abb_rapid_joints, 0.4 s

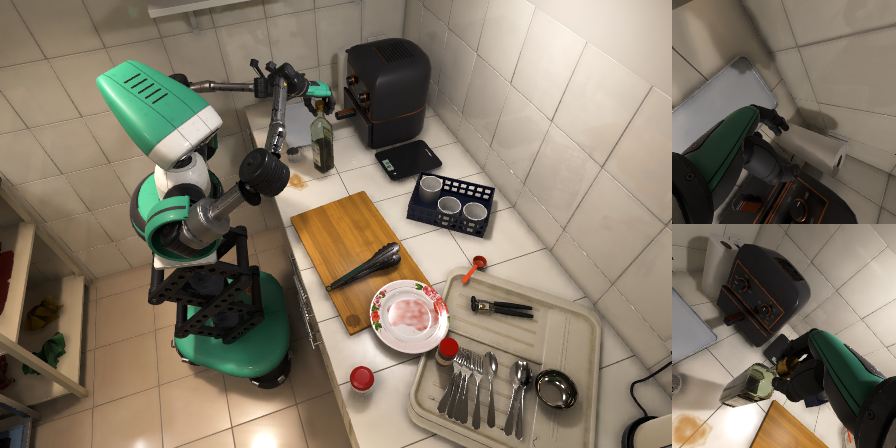R joints 132 4 -90 81 88 -71 57, 488 168 306, 12 6 -99, 89 43 13, 19, tips 15 28 124, 22 63 126, 4 61 125, -12 56 122, -28 59 109. L joints 110 104 -98 131 32 -77 -147, 465 532 202, 93 36 -1, 22 -56 80, 56, tips 15 -11 124, 24 -83 125, 6 -82 125, -10 -41 66, -21 -39 59. Torso joints 241. Base. Camera 331 -974 1123, 10 63 -77, 98 -21 -4
T_ROB_R: MoveAbsJ [132.0,4.4,-90.2,80.5,87.6,-70.8,56.7], vmax, fine, tool0;
T_ROB_R: g_MoveTo 18.6;
T_ROB_R: Set_thumb [15.3,28.3,124.2];
T_ROB_R: Set_index [21.8,62.6,125.8];
T_ROB_R: Set_middle [4.1,61.1,125.3];
T_ROB_R: Set_ring [-12.2,56.4,121.9];
T_ROB_R: Set_little [-28.1,58.9,109.2];
T_ROB_L: MoveAbsJ [110.3,104.2,-97.8,130.5,32.1,-77.4,-147.3], vmax, fine, tool0;
T_ROB_L: g_MoveTo 56.2;
T_ROB_L: Set_thumb [14.7,-11.3,124.4];
T_ROB_L: Set_index [24.1,-82.6,125.4];
T_ROB_L: Set_middle [6.3,-82.3,125.2];
T_ROB_L: Set_ring [-10.2,-40.7,65.9];
T_ROB_L: Set_little [-21.2,-39.2,59.5];
Set_torso [241.3];
Set_base [0.0,0.0,0.0];

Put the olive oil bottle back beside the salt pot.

T_ROB_R: MoveAbsJ [136.2,1.0,-87.5,87.3,89.0,-74.0,66.7], vmax, fine, tool0;
T_ROB_R: g_MoveTo 3.2;
T_ROB_R: Set_thumb [18.1,52.9,115.9];
T_ROB_R: Set_index [20.6,46.6,120.0];
T_ROB_R: Set_middle [4.3,53.4,121.2];
T_ROB_R: Set_ring [-12.2,56.4,122.0];
T_ROB_R: Set_little [-27.9,59.6,109.2];
T_ROB_L: MoveAbsJ [110.2,104.3,-97.9,130.6,32.0,-77.4,-147.2], vmax, fine, tool0;
T_ROB_L: Set_thumb [15.1,-10.9,124.4];
T_ROB_L: Set_index [24.1,-82.8,125.4];
T_ROB_L: Set_middle [6.2,-81.7,125.1];
T_ROB_L: Set_ring [-10.3,-40.6,66.1];
T_ROB_L: Set_little [-21.5,-39.3,58.8];
Set_base [0.1,-0.2,0.0];
